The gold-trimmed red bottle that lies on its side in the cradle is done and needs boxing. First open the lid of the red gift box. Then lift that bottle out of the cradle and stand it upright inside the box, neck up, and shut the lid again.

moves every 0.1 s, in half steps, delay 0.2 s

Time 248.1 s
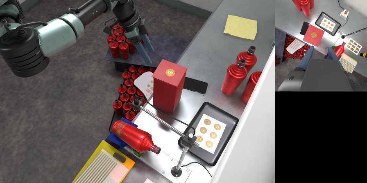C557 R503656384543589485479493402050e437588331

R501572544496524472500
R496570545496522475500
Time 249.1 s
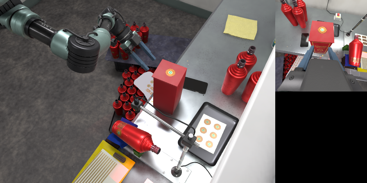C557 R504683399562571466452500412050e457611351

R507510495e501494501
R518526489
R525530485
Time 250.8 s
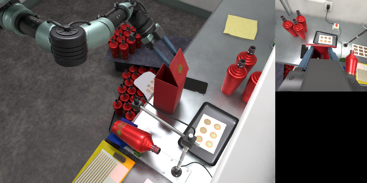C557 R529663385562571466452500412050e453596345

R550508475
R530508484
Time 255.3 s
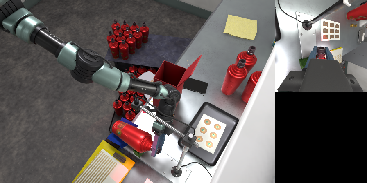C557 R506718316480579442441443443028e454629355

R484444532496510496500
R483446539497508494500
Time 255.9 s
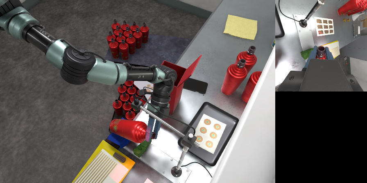C557 R501702327479577440432444453028e452617346

R469462542504500490500e480464471
R470470535505500491500e482472475
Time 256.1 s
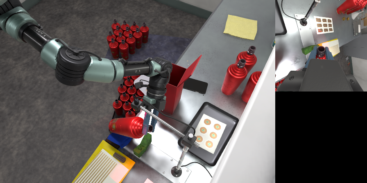C557 R498698332482578440429447453028e450613342

R476478527505500494500
R487488515
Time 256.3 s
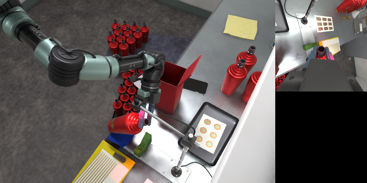C557 R495694336486579441427451452028e448609339

R496494504
hold
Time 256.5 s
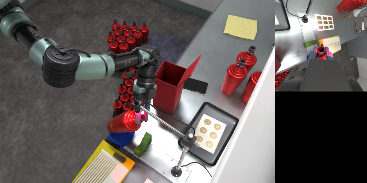C557 R492692339488581443426454451028e446606337

hold
R498480511500496500490
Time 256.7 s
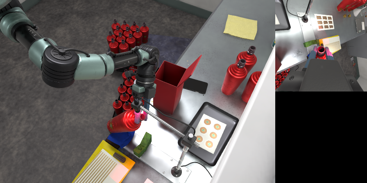C557 R492692339487581443426454451028e446606336

R498460523501494499500
R503440535500492494500
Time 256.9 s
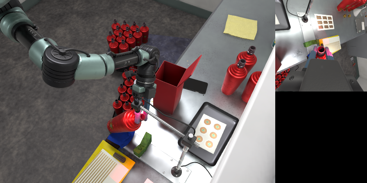C557 R492692339488581443426454451028e446606336

R508428548500488492500
R515420555499484489500e503448506
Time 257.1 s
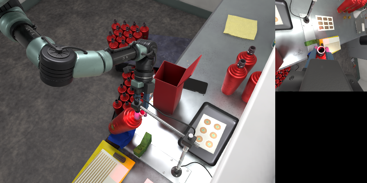C557 R492686342491581443426456449028e445604335

R520416556501482484500e503446508
R522412553501478484500e497446506
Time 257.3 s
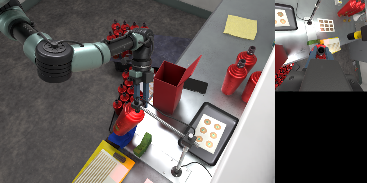C557 R494678348498581442427459445028e445600335

R523412548502476483500
R525408544503474481500
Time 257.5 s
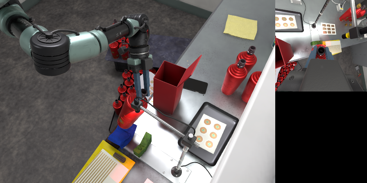C557 R496669354508582443429464439028e445593336

R524406539503474481500
R526404534502472480500e471448493
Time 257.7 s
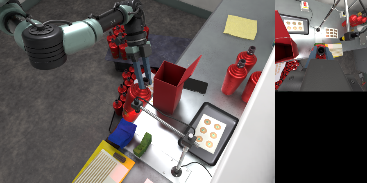C557 R499659359519581445433470432028e444588336

R527404533503472479500e469452493
R531406537505476477500e473462494
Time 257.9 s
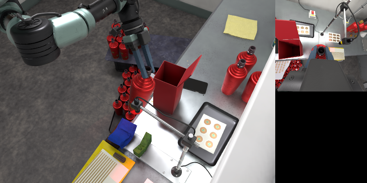C557 R501649363531580449438476425028e441583335

R535412542505478477500e487486496
R538428553502482474500e510508504
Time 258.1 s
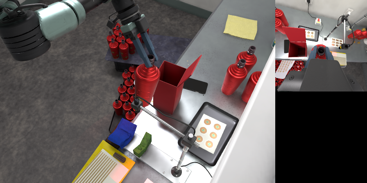C557 R505638367543578454445483419028e437578334

R540450563500486473500
R539472573499492475500
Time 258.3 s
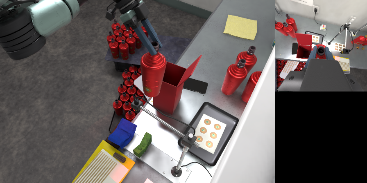C557 R509629372553574459450489414028e436576333

R533492573500498476500
R525502561499500480500
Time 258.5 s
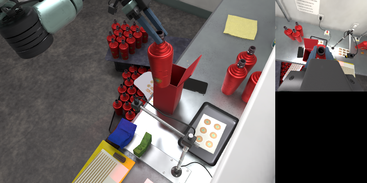C557 R513625379562568462453494412028e439577335

R515506543498500487500
R505504521500500494500
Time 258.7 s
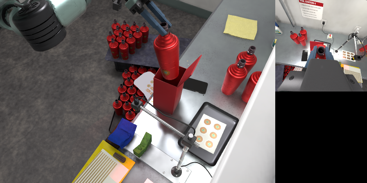C557 R517625387568562462453498412028e444577340

R500500506
Re499492501
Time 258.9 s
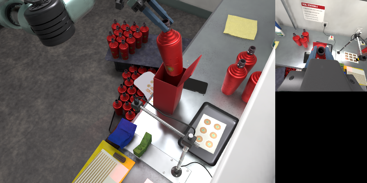C557 R518626391571560462453499412028e449579345

R499496499500500497500
hold
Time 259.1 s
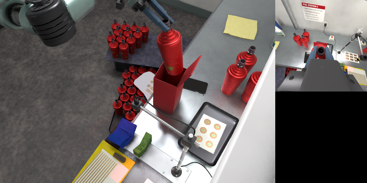C557 R518626391570560462453499412028e449578345

hold
R507504495503500506500
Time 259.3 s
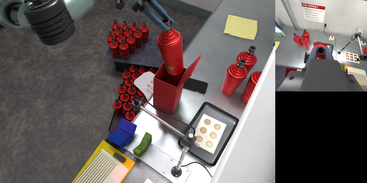C557 R518626391571559462453500412028e449578345

R517512491508500512500
R523526486511500518500
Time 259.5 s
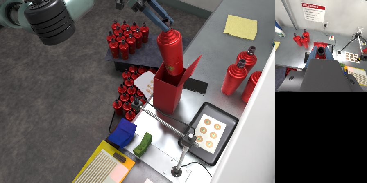C557 R518626391571560462453500412028e449578345

R526540486511500521500
R522558488508500518500e505530494
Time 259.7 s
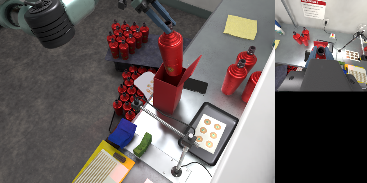C557 R521628390566566464453500412028e448579344

R515574492506500511500e507536495
R507586498503500506500e510544498
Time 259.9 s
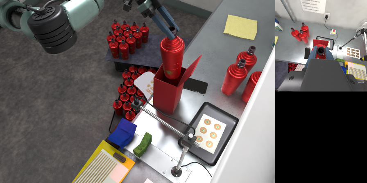C557 R524633388560573467452500412028e449582343

R500592500e511546502
R497594500e510544504
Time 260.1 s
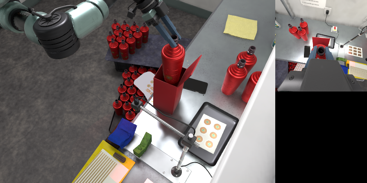C557 R526645387558575469452500412028e450589343

R496594502e507548501
R496592502e507552504
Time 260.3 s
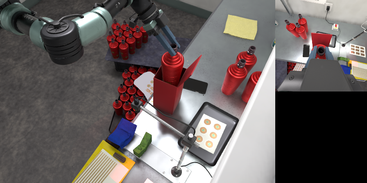C557 R526656387558575469452500412028e452594343

R497592500
R499588501e505546507
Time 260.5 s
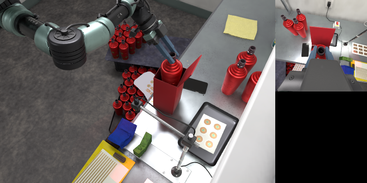C557 R525667387558575469452500412028e452600343

R499580501e505540510
R497566500e502534507
